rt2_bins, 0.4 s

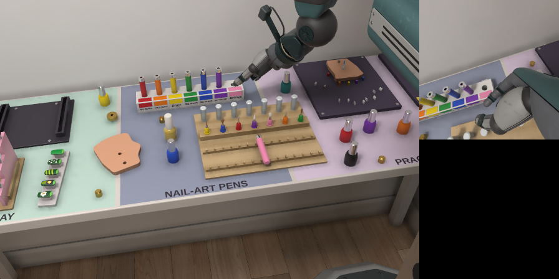R 412 317 87, 3 79 -61, 76 -42 -50, 8, tips 15 30 124, 16 63 126, 6 44 74. Base. Camera -391 500 674, 72 -9 -68, -17 -98 -5

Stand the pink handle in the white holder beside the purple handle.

0 88 123 132 79 200 89 233 128 128 128 128 128 128 128 128 128 128 128 128
